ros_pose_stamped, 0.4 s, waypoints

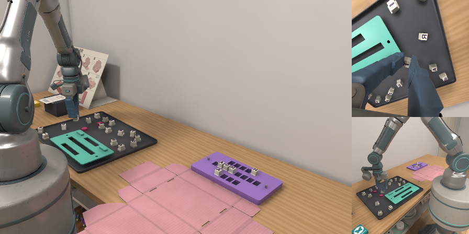R 348 413 843, -1 0 -100, 59 81 -1, 16. Base. Camera -66 -869 1371, 55 74 -38, 81 -59 2
pose: {position: {x: 0.3482, y: 0.4131, z: 0.8433}, orientation: {x: -0.310, y: -0.951, z: 0.002, w: 0.003}}
gripper: {position: 0.0155}
base: {forward: 0.0000, left: 0.0000, turn_left: 0.000}

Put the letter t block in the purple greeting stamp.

pose: {position: {x: 0.4059, y: 0.2837, z: 0.8606}, orientation: {x: -0.128, y: -0.992, z: 0.003, w: 0.006}}
gripper: {position: 0.0000}
